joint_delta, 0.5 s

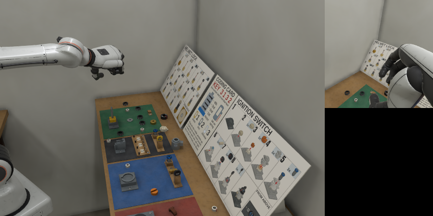R joints 19 -21 117 36 40 -35, 591 -23 287, 40 38 -83, 91 -27 32, 28, tips 22 29 163, 24 95 157, 8 62 105, -14 57 94, -30 56 85. Torso joints 376. Base. Camera -207 -997 800, 66 57 -49, 64 -76 -1

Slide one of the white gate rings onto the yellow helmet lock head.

R493525545652367205484t502514492i500495500m500500500r500500500l501500500 B500500500
